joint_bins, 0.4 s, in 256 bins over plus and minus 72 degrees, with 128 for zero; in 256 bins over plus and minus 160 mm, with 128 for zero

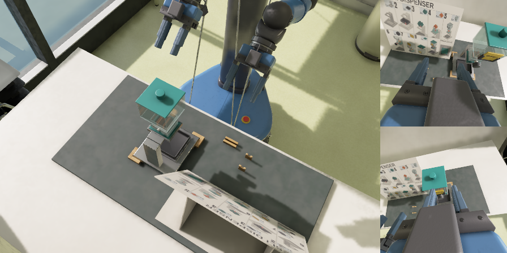R joints -35 9 133 -33 -99 26, 509 -57 1141, 76 -11 -64, -14 -99 0, 40. L joints -7 -12 134 1 -70 -1, 504 159 1052, 79 -11 -60, -14 -99 0, 72. Torso joints 747. Base. Camera 1066 262 1806, -46 -21 -86, -41 91 0

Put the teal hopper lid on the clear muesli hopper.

128 128 128 128 128 128 108 128 128 128 128 128 128 195 128 128 128 128
